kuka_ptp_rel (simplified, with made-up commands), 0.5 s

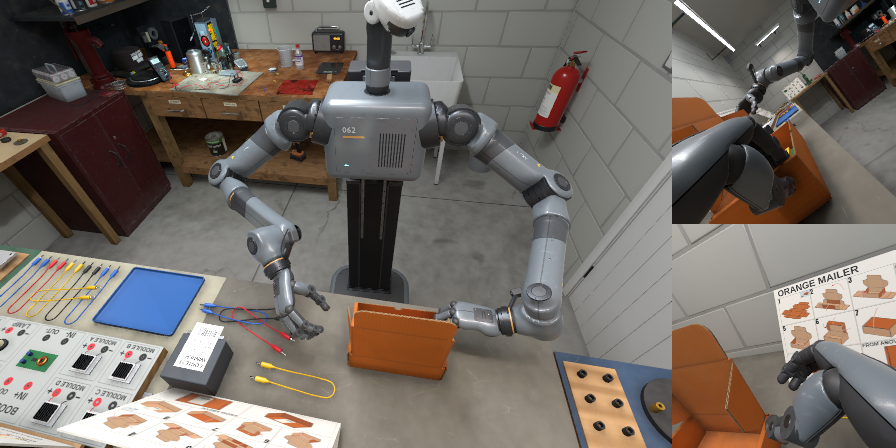R joints 10 58 -34 126 32 -32 90, 544 -94 166, 12 81 -57, 99 -15 0, 43, tips 17 20 123, 26 78 124, 6 81 124, -16 82 121. L joints 19 61 -26 93 130 -73 -86, 475 204 63, -3 -50 -87, 5 87 -50, 4, tips 17 -37 121, 24 -58 125, 6 -58 125, -14 -60 120. Torso joints 720. Base. Camera 907 24 831, -70 -13 -70, -14 99 -4

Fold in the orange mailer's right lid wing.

R: PTP_REL {A1 5.36, A2 -0.85, A3 -3.32, A4 -2.85, A5 3.95, A6 0.69, A7 -2.83}
R: GRIP(45.4)
R: SET_thumb({thumb_x 0.4, thumb_y 7.4, thumb_z -0.2})
R: SET_index({index_x -0.2, index_y -3.2, index_z 0.0})
R: SET_middle({middle_x 0.0, middle_y -1.9, middle_z 0.0})
R: SET_ring({ring_x 0.3, ring_y -3.8, ring_z 0.0})
L: GRIP(0.0)
